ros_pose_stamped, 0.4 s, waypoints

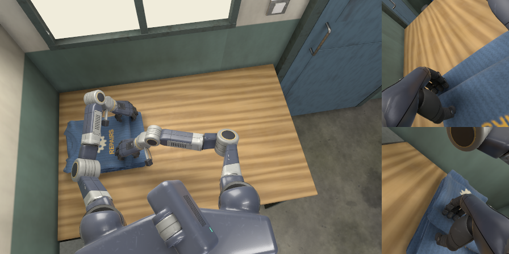R 409 174 61, 0 12 -99, 4 99 12, 42, tips 15 18 124, 21 75 126, 4 75 125, -12 76 121, -28 78 109. L 604 168 61, 0 12 -99, -4 99 12, 42, tips 15 -18 124, 21 -75 126, 4 -76 126, -13 -76 122, -28 -78 109. Base. Camera -5 -27 1314, 38 -8 -92, -17 -98 2
right_pose: {position: {x: 0.4086, y: 0.1738, z: 0.0614}, orientation: {x: -0.018, y: -0.998, z: -0.062, w: 0.002}}
right_gripper: {position: 0.0421}
right_thumb: {thumb_x: 0.0150, thumb_y: 0.0183, thumb_z: 0.1240}
right_index: {index_x: 0.0206, index_y: 0.0754, index_z: 0.1255}
right_middle: {middle_x: 0.0042, middle_y: 0.0754, middle_z: 0.1252}
right_ring: {ring_x: -0.0122, ring_y: 0.0764, ring_z: 0.1215}
right_little: {little_x: -0.0279, little_y: 0.0784, little_z: 0.1092}
left_pose: {position: {x: 0.6040, y: 0.1681, z: 0.0612}, orientation: {x: 0.021, y: -0.998, z: -0.060, w: 0.001}}
left_gripper: {position: 0.0418}
left_thumb: {thumb_x: 0.0149, thumb_y: -0.0184, thumb_z: 0.1243}
left_index: {index_x: 0.0210, index_y: -0.0750, index_z: 0.1256}
left_middle: {middle_x: 0.0039, middle_y: -0.0756, middle_z: 0.1256}
left_ring: {ring_x: -0.0129, ring_y: -0.0763, ring_z: 0.1219}
left_little: {little_x: -0.0277, little_y: -0.0779, little_z: 0.1091}
base: {forward: 0.0000, left: 0.0000, turn_left: 0.000}

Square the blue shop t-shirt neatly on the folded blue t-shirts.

right_pose: {position: {x: 0.4079, y: 0.1739, z: 0.0578}, orientation: {x: -0.018, y: -0.998, z: -0.062, w: 0.001}}
right_gripper: {position: 0.0420}
right_thumb: {thumb_x: 0.0152, thumb_y: 0.0181, thumb_z: 0.1240}
right_index: {index_x: 0.0216, index_y: 0.0754, index_z: 0.1255}
right_middle: {middle_x: 0.0042, middle_y: 0.0755, middle_z: 0.1252}
right_ring: {ring_x: -0.0122, ring_y: 0.0762, ring_z: 0.1215}
right_little: {little_x: -0.0280, little_y: 0.0789, little_z: 0.1093}
left_pose: {position: {x: 0.6038, y: 0.1683, z: 0.0589}, orientation: {x: 0.020, y: -0.998, z: -0.060, w: 0.001}}
left_thumb: {thumb_x: 0.0147, thumb_y: -0.0182, thumb_z: 0.1246}
left_index: {index_x: 0.0210, index_y: -0.0752, index_z: 0.1256}
left_middle: {middle_x: 0.0039, middle_y: -0.0756, middle_z: 0.1258}
left_ring: {ring_x: -0.0129, ring_y: -0.0765, ring_z: 0.1219}
left_little: {little_x: -0.0276, little_y: -0.0778, little_z: 0.1091}
